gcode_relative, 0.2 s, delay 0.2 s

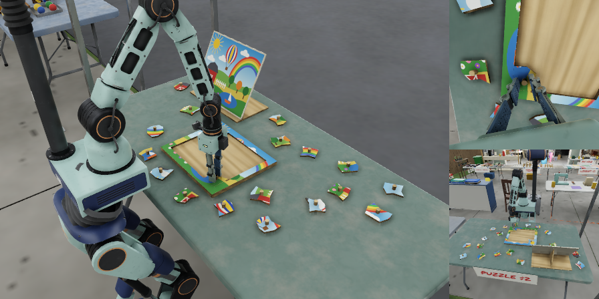R 356 -75 42, 0 0 -100, 92 40 0, 26. Base. Camera -284 -1068 1019, 46 66 -59, 81 -59 -3

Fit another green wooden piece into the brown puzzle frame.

G91 G1 X-0.2 Y0.1 Z2.8 A0.0 B0.0 C0.0 S34.3
